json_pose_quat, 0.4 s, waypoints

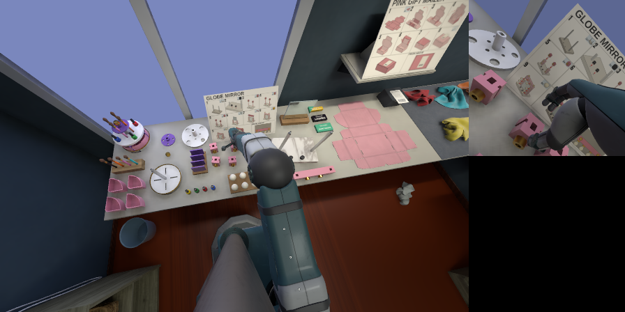R 20 666 100, 0 0 -100, -4 100 0, 58, tips 15 10 125, 24 83 126, 6 83 126. Base. Head 80 67. Camera -50 231 913, 7 38 -92, 99 -17 0
{"arm": {"position": [0.020, 0.666, 0.100], "rotation": [0.001, -0.020, 1.000, 0.001], "gripper": 0.058, "thumb": [0.015, 0.010, 0.125], "index": [0.024, 0.083, 0.126], "middle": [0.006, 0.083, 0.126]}, "base": [0.000, 0.000, 0.000], "head": [1.398, 1.169]}

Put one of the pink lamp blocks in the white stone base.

{"arm": {"position": [0.018, 0.661, 0.058], "rotation": [0.000, -0.021, 1.000, 0.001], "middle": [0.007, 0.084, 0.126]}, "head": [1.397, 1.169]}
